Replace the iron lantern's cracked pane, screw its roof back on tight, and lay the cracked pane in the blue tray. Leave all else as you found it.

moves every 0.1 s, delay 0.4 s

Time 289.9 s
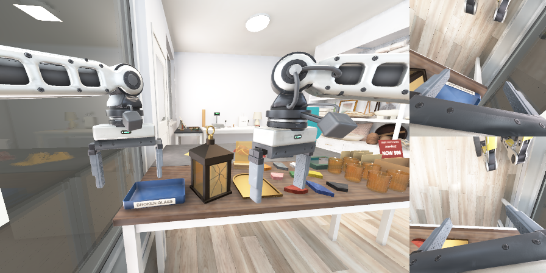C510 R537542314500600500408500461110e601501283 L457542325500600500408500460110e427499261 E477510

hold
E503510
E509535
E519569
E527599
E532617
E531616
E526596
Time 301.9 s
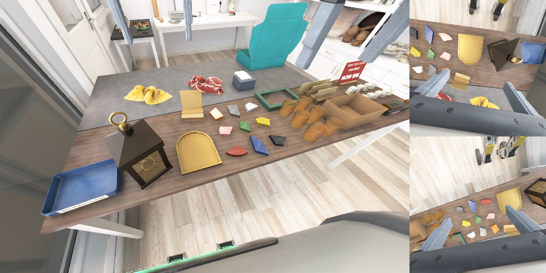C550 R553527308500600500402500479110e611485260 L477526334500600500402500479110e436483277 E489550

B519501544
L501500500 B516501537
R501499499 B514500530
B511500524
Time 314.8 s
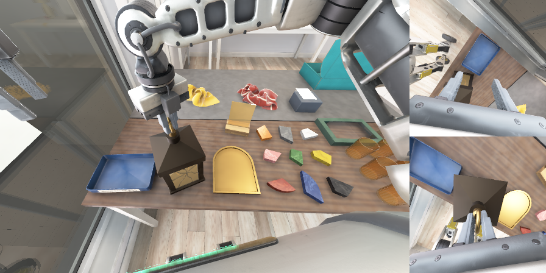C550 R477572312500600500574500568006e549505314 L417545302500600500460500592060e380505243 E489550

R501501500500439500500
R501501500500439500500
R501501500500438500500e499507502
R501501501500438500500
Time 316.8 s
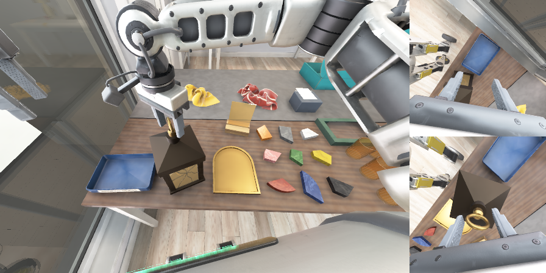C550 R477572312500600500426500567057e549513316 L417545302500600500460500592060e380505242 E489550

R500500500501560500473
R500500500500560500500e499488496
R500500500500553500460
R500500500500511500500
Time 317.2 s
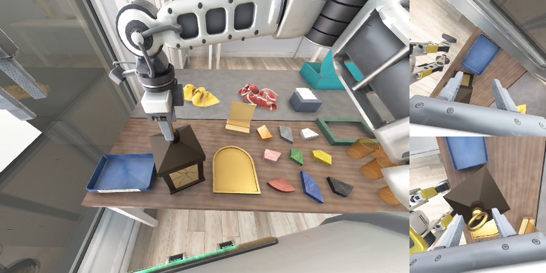C550 R478572312500600500495500600057e549510315 L417545302500600500460500592060e380505242 E489550

R500501500500466500500
R500501500500443500500
R500501500500438500500
R500501500500438500500e501509503
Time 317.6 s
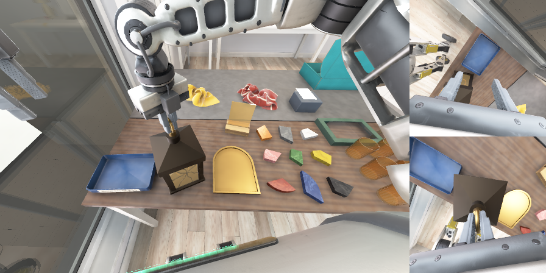C550 R477571312500600500572500569011e549505314 L417545302500600500460500592060e380505243 E489550

R500501500500438500500
R500501500500438500500
R500501500500439500500
R500501500500439500500
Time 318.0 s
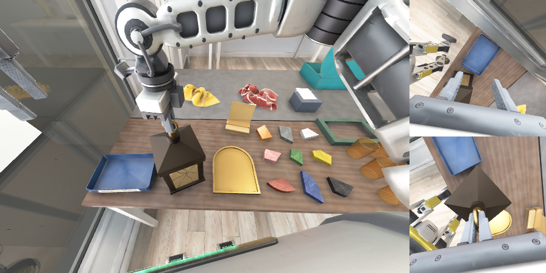C550 R477571312500600500504500600007e549509315 L417545302500600500460500592060e380505242 E489550

R500502500500438500500
R500502500500438500500
R500501500500439500500e500506501
R500501500500439500500
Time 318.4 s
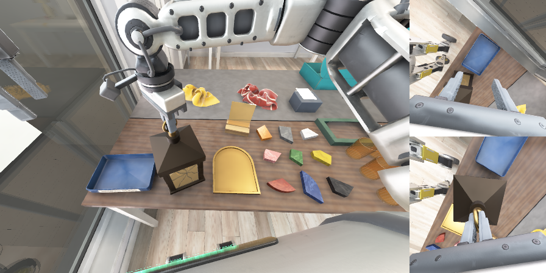C550 R477571312500600500424500565007e549513316 L417545302500600500460500592060e380505242 E489550

R500501500500442500500
R501501500500463500500
hold
R501502500500498500500
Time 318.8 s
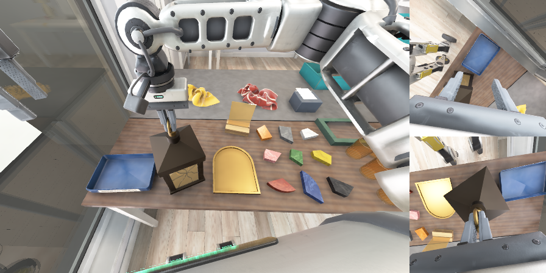C550 R477571312500600500402500481006e549516317 L417545302500600500460500592060e380505242 E489550

hold
R500500500
hold
hold
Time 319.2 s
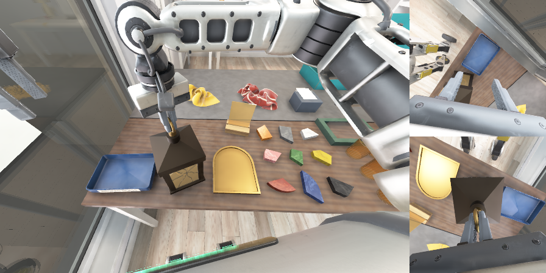C550 R477571312500600500419500441006e549518317 L417545302500600500460500592060e380505242 E489550

hold
R501501500500525500540
R501501500500550500540
R501501500500560500540
R500501500500561500519
R500500500500561500500e500490498
R500500500500561500500
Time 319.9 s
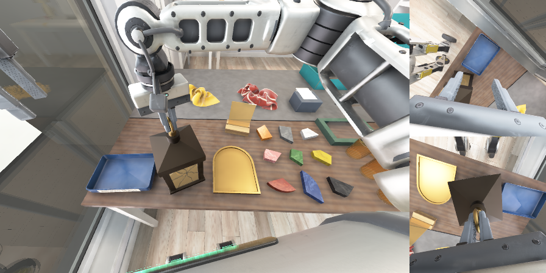C550 R477571312500600500412500453008e549518317 L417545302500600500460500592060e380505242 E489550

R500500500500561500500
R500500500500561500500
R499499500500560500500
R500500500500560500500
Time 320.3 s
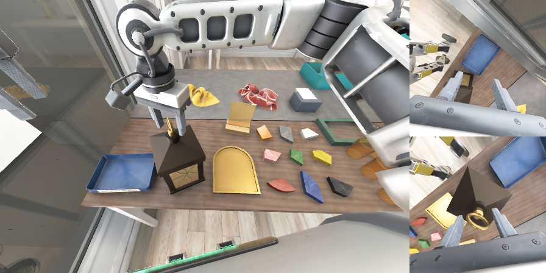C550 R478571312500600500413500549058e550515317 L417545302500600500460500592060e380505242 E489550

R500500500501561500500e499488496
R500500500500561500472
R500500500500561500500
R500500500500553500460
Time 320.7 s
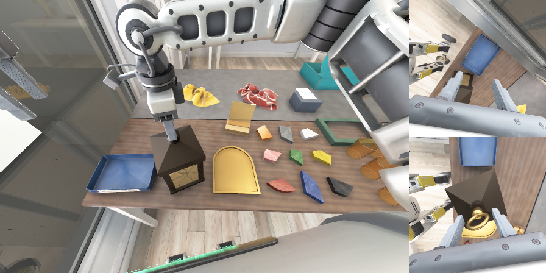C550 R477571312500600500483500599058e549512316 L417545302500600500460500592060e380505242 E489550

R500500500500511500470
R501501500500466500500e501505502
R500501500500443500500
R500501500500438500500
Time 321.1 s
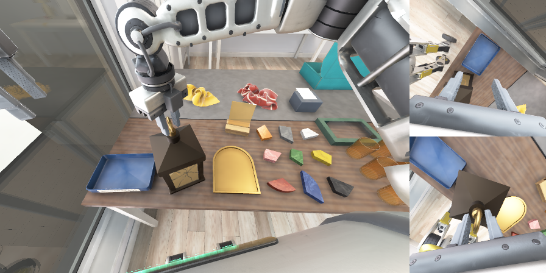C550 R478571312500600500558500581030e549507314 L417545302500600500460500592060e380505242 E489550

R500501500500439500500
R500501500500439500500
R501501500500438500500e501507502
R501501500500438500500
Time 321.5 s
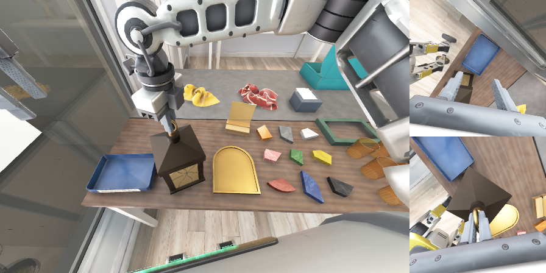C550 R477571312500600500526500597006e549508315 L417545302500600500460500592060e380505242 E489550

R501501500500439500500
R500501500500439500500
R500501500500439500500
R501501500500439500500
